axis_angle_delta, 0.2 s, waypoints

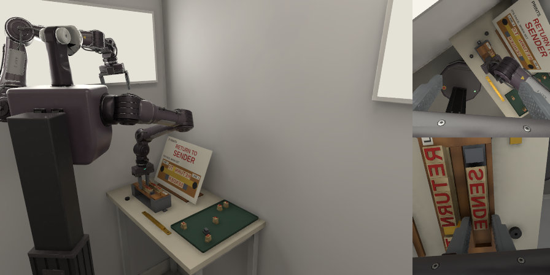R 415 -154 89, 0 1 -100, -70 71 1, 29. L 452 -43 612, 13 -9 -99, 9 -99 10, 110. Base. Camera -885 -577 738, 96 6 -28, 6 -100 -1

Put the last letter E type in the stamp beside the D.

right position: 0.1 0.0 0.3; rotation: -0.98 0.03 0.20 0.1; gripper: 3.4
left position: 0.0 0.0 0.0
